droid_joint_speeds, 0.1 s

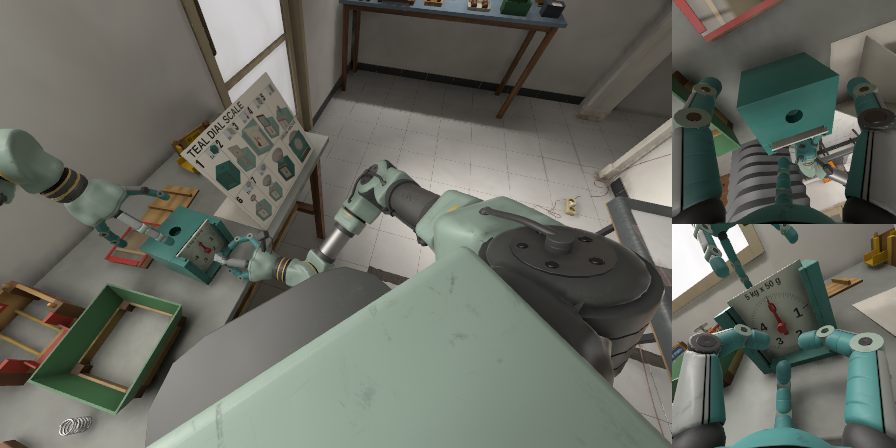R joints 60 19 -126 100 -39 -77 -65, 474 72 70, 72 69 -2, 37 -40 -84, 34, tips 0 -25 133, 22 13 133, -22 12 132. L joints 78 36 -76 78 -120 103 -27, 572 182 164, -4 -28 -96, 82 -56 12, 142, tips 0 82 146, 71 -41 147, -70 -41 147. Torso joints 393. Base. Camera 87 -35 634, 47 -29 -83, -51 -86 0

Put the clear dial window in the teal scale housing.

[0.00, 0.00, 0.00, 0.00, 0.00, 0.00, 0.00, 0.76, 0.000, 0.000, 0.000, 0.000, 0.000, 0.000, 0.000, 0.000, 0.000, -0.24, 0.15, 0.31, 0.01, 0.07, -0.19, 0.61, 0.00, 0.000, 0.000, 0.000, 0.000, 0.000, 0.000, 0.000, 0.000, 0.000, 0.000, 0.000, 0.000, 0.00]
